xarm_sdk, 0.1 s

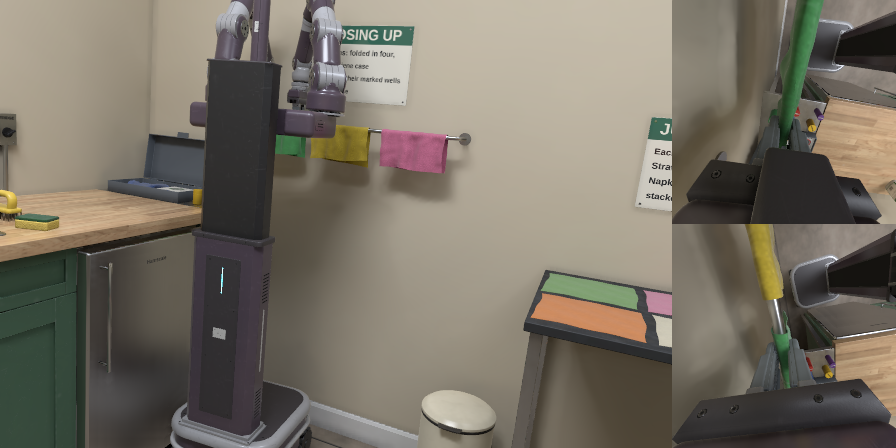R 328 25 1262, 0 0 -100, -100 9 0, 17. L 343 191 1259, 0 0 -100, -100 9 0, 16. Base. Camera -1623 -848 1270, 93 32 -18, 34 -94 9
right.set_servo_cartesian([328.1, 24.9, 1261.5, 179.8, -0.1, -95.0])
right.set_gripper_position(154)
left.set_servo_cartesian([342.8, 190.7, 1258.9, 180.0, -0.1, -95.4])
left.set_gripper_position(149)
base.move(0.0, 0.0, 0.0)

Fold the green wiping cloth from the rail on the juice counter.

right.set_servo_cartesian([328.7, 24.9, 1265.7, 180.0, -0.1, -95.0])
right.set_gripper_position(135)
left.set_servo_cartesian([341.4, 191.4, 1263.0, 179.6, 0.0, -95.4])
left.set_gripper_position(126)
base.move(0.1, 0.0, 0.0)
